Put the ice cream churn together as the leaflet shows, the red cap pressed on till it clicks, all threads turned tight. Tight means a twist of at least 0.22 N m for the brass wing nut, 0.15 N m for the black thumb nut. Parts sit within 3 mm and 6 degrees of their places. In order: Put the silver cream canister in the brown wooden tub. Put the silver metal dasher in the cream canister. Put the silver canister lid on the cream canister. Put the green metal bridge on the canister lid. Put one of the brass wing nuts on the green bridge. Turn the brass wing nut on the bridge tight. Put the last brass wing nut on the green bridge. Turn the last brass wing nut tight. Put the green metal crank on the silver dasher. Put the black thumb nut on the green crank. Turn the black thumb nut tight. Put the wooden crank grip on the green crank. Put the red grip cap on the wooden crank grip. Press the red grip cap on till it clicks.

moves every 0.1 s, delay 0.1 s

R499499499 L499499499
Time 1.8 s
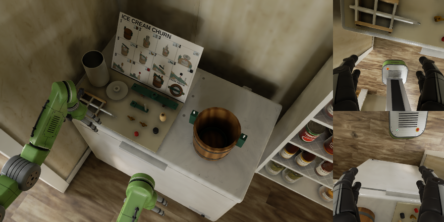C565 R478809300500600500404500529126t518426647i518574647m482574647r482426647e447774235 L407809383500600500596500471126t518574647i518426647m482426647r482574647e375764315

R499496499 L499496499
R499490499e501491501 L499489499e500490501
R500482499e501483501 L499481499e500482501
R500476499e501478501 L499476499e500478501
R499477499e501478501 L499477498e500478501
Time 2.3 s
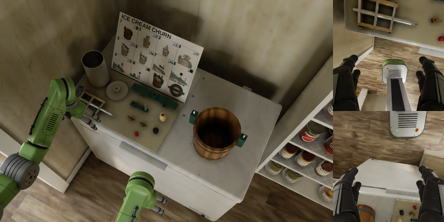C565 R478803300500600500404500529126t518426647i518574647m482574647r482426647e447770235 L407803383500600500596500471126t518574647i518426647m482426647r482574647e375760315

R499482499e500481501 L500481499e500479500
R499490499e500489501 L500490499e500486500
hold
L499500499
hold
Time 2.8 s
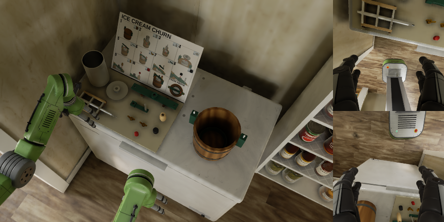C565 R478797300500600500404500529126t518426647i518574647m482574647r482426647e447762235 L407797383500600500596500471126t518574647i518426647m482426647r482574647e375752315

hold
R502490506501498500500t500501500i500499500m500499500r500501500 L493491499500493500500t500499500i500501500m500501500r500499500
R506482516503494499500t500507500i500494500m500494500r500506500e506487513 L487485499500485500500t500495500i500505500m500505500r500495500e498498502
R510478528508485498500t500512500i500488500m500488500r500512500e509488517 L482486499500476500500e492500502
R512478536512477498500t500511500i500489500m500489500r500511500e510492520 L479490500500468500500t500495500i500505500m500505500r500495500
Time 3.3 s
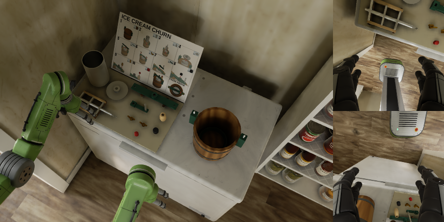C565 R481791307501600505402500519119t518433647i518567647m482567647r482433647e449758239 L402793383500600500600500491124t518570647i518430647m482430647r482570647e373752315

R513479540515472499500t500509499i500489499m500489499r500511499e513495520 L478492501500464500500t500497501i500505501m500505501r500495501
R513480540517469500500t500506500i500489500m500489500r500511500 L480493501500463500500t500486503i500521504m500521504r500479504e492498501
R514479539517468502500t500505500i500489500m500489500r500511500 L482494500500463500500t500499501i500503501m500502501r500497501
R515478538517468504500t500505500i500488500m500488500r500512500 L483494499500463500500t500491502i500515502m500515502r500485502
R514477539515471505500t500507500i500489500m500489500r500511500 L482495499499463500500t500507498i500490497m500490497r500510497
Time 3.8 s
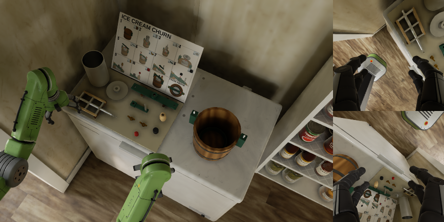C565 R487782327490596528405499469093t518443647i518552647m482552647r482448647e455755248 L393790384500600501587499550104t518562649i518442649m482441649r482558649e369752314

R513477539513475505500t500508500i500489500m500489500r500511500 L482494500499462500500
R510484533509484504500t500508500i500488500m500488500r500512500 L481495500500462500500
R506493523505493502500t500509500i500488500m500488500r500512500 L480495500500463500500t500502499
R502498511t500509500i500488500m500488500r500512500 L478494499500464500500
R499498502t500509500i500488500m500488500r500512500 L476494499499466500500
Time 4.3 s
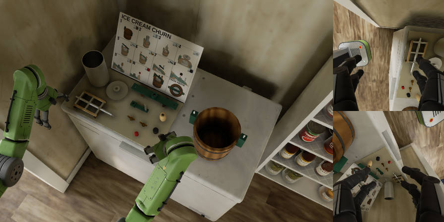C565 R492774344473589536419500441063t518456647i518535647m482535647r482465647e467749263 L383787385501600500534499594117t518567647i518434647m482434647r482566647e365753314

Rt500510500i500488500m500488500r500512500 L477499498499474500500
Rt500512500i500489500m500489500r500511500 L480504499500484500500
R500500499500500500500t500512500i500494500m500494500r500506500 L488505499500493501500
Rt500512500i500496500m500496500r500504500
R500500500t500503499i500494498m500494498r500506498
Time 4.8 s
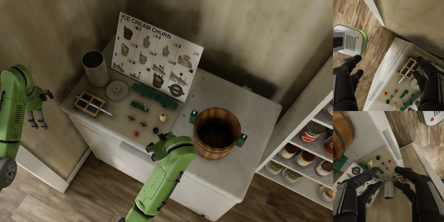C565 R491774344474589537419500442032t518472647i518521647m482521647r482479647e468750263 L374788384500600500501500600117t518567647i518434647m482433647r482566647e360753313

Rt500513496i500479492m500479492r500521492
Rt500504500i500499500m500499500r500501500
Rt500508498i500492497m500492497r500508497
R499498497t500499502i500511504m500511504r500489504 L499498498
R499498497 L499498498
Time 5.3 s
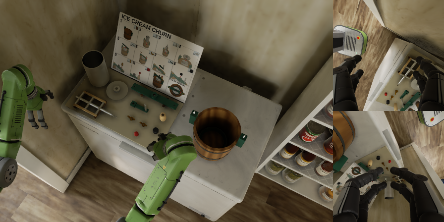C565 R491774344473589537419500442012t518483645i518511644m482511644r482489644e468750263 L374788384500600500501500600117t518567647i518434647m482433647r482566647e360753313

R499499498 L499498498
hold
Le498483494
Le498483494
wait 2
B501499499
B506496493
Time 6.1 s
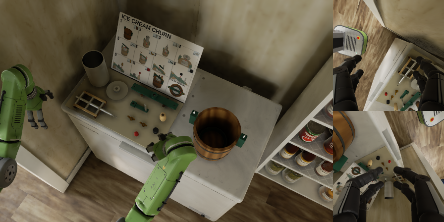C565 R491774344474589537419500442022t518481647i518519647m482519647r482481647e467750263 L374788384500600500501500600117t518567647i518434647m482433647r482566647e360753313

B515491485
B524485476
B531479468
B538474461
B543470455
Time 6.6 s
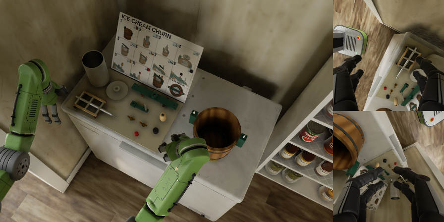C565 R506773343477589539415501447022t518481647i518519647m482519647r482481647e478750265 L391788391500600500508500600117t518567647i518434647m482433647r482566647e375753322

B546468452
B547467449
B548466449
B547467450
B545469453
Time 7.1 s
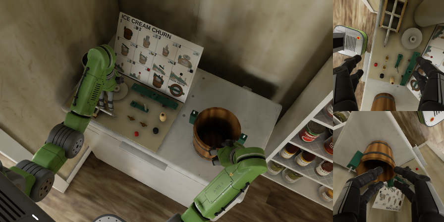C565 R551774339483589542407500463022t518481647i518519647m482519647r482481647e508750265 L447788406500600500525500597117t518567647i518434647m482433647r482566647e416753340

L499499498 B540472457
B535476463
B528481471
B520487479
B511493488
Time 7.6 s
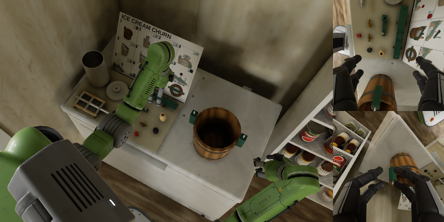C565 R587774328489589544403500477022t518481647i518519647m482519647r482481647e533750262 L494788410499600500540500592117t518567647i518434647m482433647r482566647e453753350

hold
hold
L496499500500500499500
hold
hold
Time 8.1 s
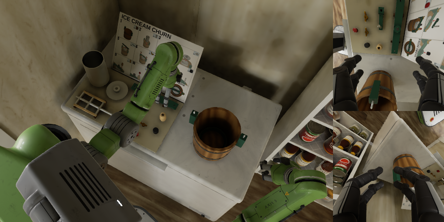C565 R590773326491589545402500479022t518481647i518519647m482519647r482481647e536750261 L499788410500600500541500591117t518567647i518434647m482433647r482566647e458753351

hold
hold
L499498498
hold
hold
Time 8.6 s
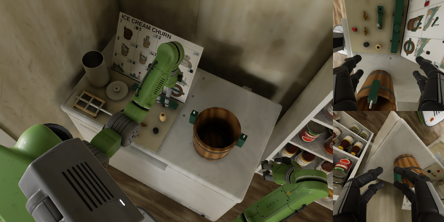C565 R591774326491589544402500479022t518481647i518519647m482519647r482481647e536750262 L500788410500600500541500591117t518567647i518434647m482433647r482566647e458753351

L489494504
L479490510
L467492517
L458496521
L453499523
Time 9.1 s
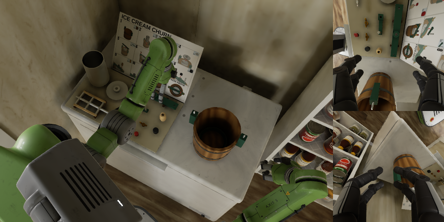C565 R591774326491589544402500479022t518481647i518519647m482519647r482481647e536750262 L492785414500600500541500591117t518567647i518434647m482433647r482566647e455751352

L452500523500499500500
L453501523
L454501523
L454501522
L454501522501499501500
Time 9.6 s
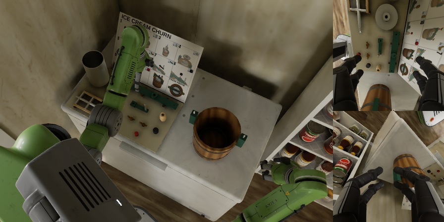C565 R591774326491589544402500479022t518481647i518519647m482519647r482481647e536750262 L467786427501600499541500591117t518567647i518434647m482433647r482566647e444750358

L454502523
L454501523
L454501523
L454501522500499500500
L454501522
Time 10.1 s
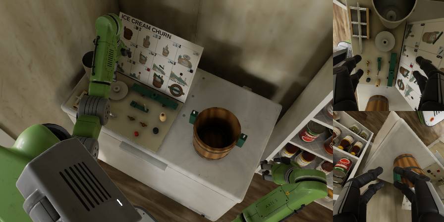C565 R591774326491589544402500479022t518481647i518519647m482519647r482481647e536750261 L440787441500600499540500592117t518567647i518434647m482433647r482566647e431746369

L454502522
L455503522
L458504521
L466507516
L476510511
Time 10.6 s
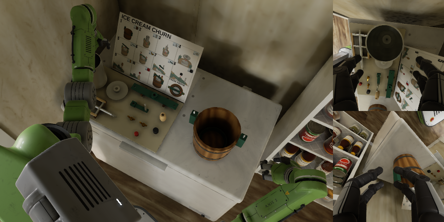C565 R591774326491589544402500479022t518481647i518519647m482519647r482481647e536750261 L418789452501600499539501592117t518567647i518433647m482433647r482566647e422739377

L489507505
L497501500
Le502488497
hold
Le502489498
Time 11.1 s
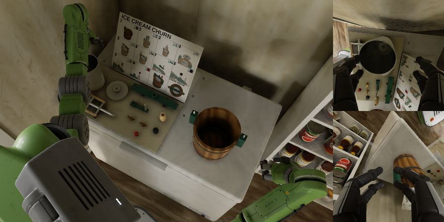C565 R591774326491589544402500479022t518481647i518519647m482519647r482481647e536750262 L412792456500600499539500592117t518567647i518433647m482433647r482567647e419736379

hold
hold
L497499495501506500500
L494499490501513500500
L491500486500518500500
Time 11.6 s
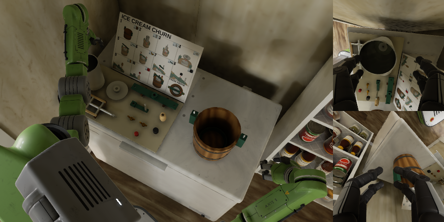C565 R590774326491589544402500479022t518481647i518519647m482519647r482481647e536750262 L411792455500600500542500591117t518567647i518433647m482433647r482567647e419737378

L490502485500521500500
L492513489500516500500
L495524493500509500500
L498526496500504500500
L500521498t500496500i500503500m500503500r500497500
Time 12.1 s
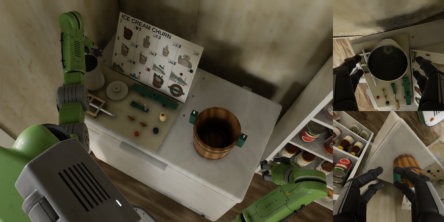C565 R590774326491589544402500479022t518481647i518519647m482519647r482481647e536750262 L407798450500600500566500575117t518567647i518433647m482433647r482567647e417743374

L500511499t500491500i500508500m500508500r500492500
L500503498t500488500i500512500m500512500r500488500
Lt500491500i500512500m500512500r500488500
Lt500494500i500512500m500512500r500488500
Lt500496500i500510500m500510500r500490500
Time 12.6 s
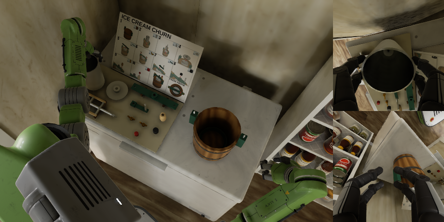C565 R591774326491589544402500479022t518481647i518519647m482519647r482481647e536750262 L407804450500600500567500574095t518556647i518444647m482444647r482556647e417745373

Li500501500m500499500r500501500
Lt500493501i500520500m500520500r500479500
Lt500478500i500540494m500541494r500458494
Lt500466497i500556485m500557485r500443485
Lt500465496i500554485m500554485
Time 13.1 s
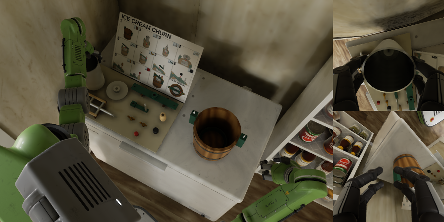C565 R591774326491589544402500479022t518481647i518519647m482519647r482481647e536750262 L407804450500600500567500574086t519553647i518450647m482450647r482552647e417745373

Li500553485
hold
hold
Lt499466496
hold
L501499498
hold
hold
L501499498
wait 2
L504486498
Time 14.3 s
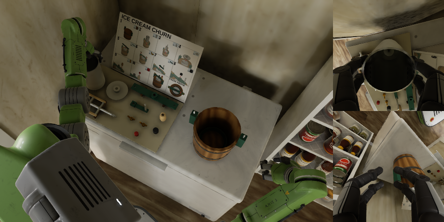C565 R591774326491589544402500479022t518481647i518519647m482519647r482481647e536750262 L407804450500600500567500574085t519552647i518451647m482451647r482552647e417745373

L509472498
L521460500501499500500
L533458498500497500500
L542459497500494500500
L546463496500492500500
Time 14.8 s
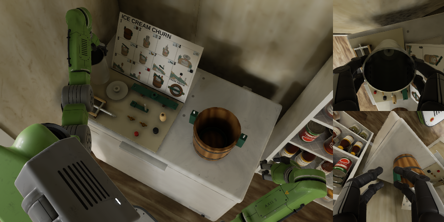C565 R590774326491589544402500479022t518481647i518519647m482519647r482481647e536750262 L420787450500600501563499577085t519552647i518451647m482451647r482552647e424740374

L547467494500491500500
L548469492499490500500
L548471490499489500500
L549472488500489499500
L549473485500488499500
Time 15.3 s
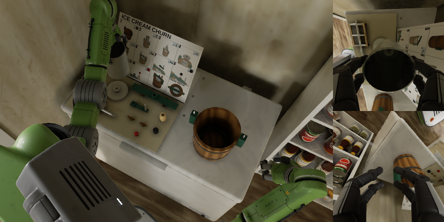C565 R591774326491589544402500479022t518481647i518519647m482519647r482481647e536750261 L446772447500600500548500588085t519552647i518451647m482451647r482552647e436733373

L549474483500487500500
L549475482500487500500
L549476481500487500500
L548477479500486499500
L547479477500486499500
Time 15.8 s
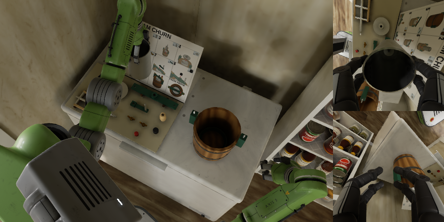C565 R591774326491589544402500479022t518481647i518519647m482519647r482481647e536750261 L473760438500600501524499597085t519552647i518451647m482451647r482552647e449725369

L547480475500486500500
L547480473500486500500
L546482471500486499500
L546484470500486499500i501553485m501553485r501443485
Re502501501 L545485469500486500500e522480486
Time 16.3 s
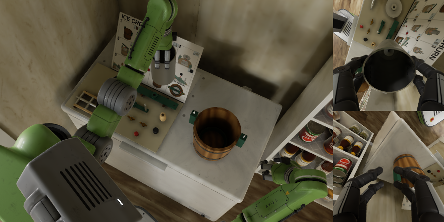C565 R591774326491589544402500479022t518481647i518519647m482519647r482481647e536750261 L496752426500600501501499600085t519552647i518451647m482451647r482552647e458718363

L544486467499486500500
L542487465500487499500
L541490463500487499500
L540491462500488499500
L539493461500489500500
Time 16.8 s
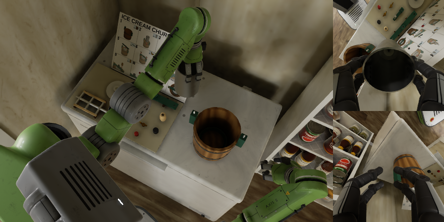C565 R591774326491589544402500479022t518481647i518519647m482519647r482481647e536750262 L520746408500600501476499597085t519552647i518451647m482451647r482552647e470712355

L538496459500489500500i501553485m501553485r501443485
L537500458500490500500i501553485m501553485r501443485
L534504457499491499500i501553485m501553485r501443485
L532509457499493499500i501553485m501553485r501443485
L528517458500495499500i501553485m501553485r501443485e515513481
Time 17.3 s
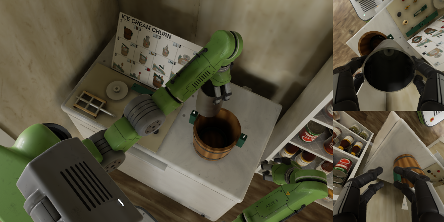C565 R591774326491589544402500479022t518481647i518519647m482519647r482481647e536750262 L540747386500600501458499591085t519552647i518451647m482451647r482552647e480711345

L523525462500497500500i501553485m501553485r501443485e511515481
L514528473i501553485m501553485r501443485e505516487
Re502500502 L506526485i501553485m501553485r501443485e502518493
L500516495i501553485m501553485r501443485
L498505499i502553485m502553485r502443485
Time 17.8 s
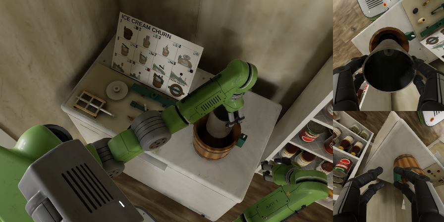C565 R591774326491589545402500479022t518481647i518519647m482519647r482481647e536750262 L550760372499600501455499589085t519552647i518451647m482451647r482552647e485719337

L498497500500500499500i502553485m502553485r502443485
Li502553485m502553485r502443485
Li502553485m502553485r502443485
L496499500i502553485m502553485r502443485
L495502500i502553485m502553485r502443485
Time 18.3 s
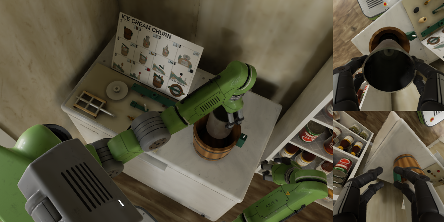C565 R591774326491589545402500479022t518481647i518519647m482519647r482481647e536750262 L550760372500600501455499589085t519552647i518451647m482451647r482552647e485721336

L496512500i502553485m502553485r502443485e497507501
Re501499501 L497523500i502553485m502553485r502443485e497513500
L498534500i502553485m502553485r502443485
L498542500500500499500i502553485m502553485r502443485
L498546500i502553485m502553485r502443485
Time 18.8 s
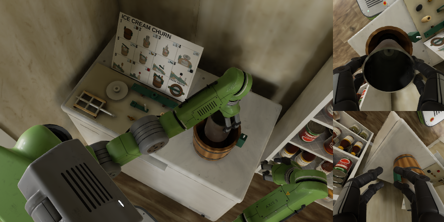C565 R591774326491589545402500479022t518481647i518519647m482519647r482481647e536750262 L549773372500600500455499589085t519552647i518451647m482451647r482552647e484727336

L498546500i502553485m502553485r502443485
L498541500i502553485m502553485r502443485
L498535499i502553485m502553485r502443485
L498526499i502553485m502553485r502443485
L498519499i502553485m502553485r502443485
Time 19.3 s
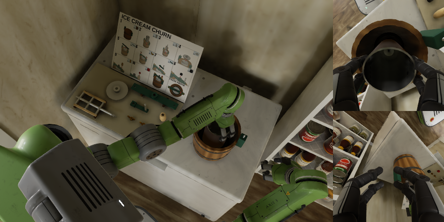C565 R591774326491589544402500479022t518481647i518519647m482519647r482481647e536750262 L549796372500600500455500589085t519552647i518451647m482451647r482552647e482742335

L498514500i502553485m502553485r502443485
L498513500i502553485m502553485r502443485
L499507500i502553485m502553485r502443485
Li502553485m502553485r502443485
Li502553485m502553485r502443485
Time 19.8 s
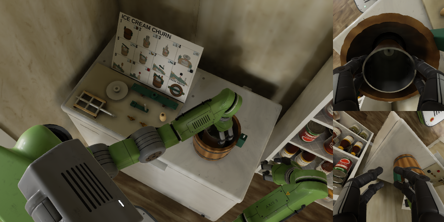C565 R591774326491589544402500479022t518481647i518519647m482519647r482481647e536750262 L550803372500600501455500589085t519552647i518451647m482451647r482552647e481746335

Li502553485m502553485r502443485
Li502553485m502553485r502443485
Li502553485m502553485r502443485
L497498500i502553485m502553485r502443485
L496499501i502553485m502553485r502443485
Li502553485m502553485r502443485
Li502553485m502553485r502443485
Li502553485m502553485r502443485
Li502553485m502553485r502443485
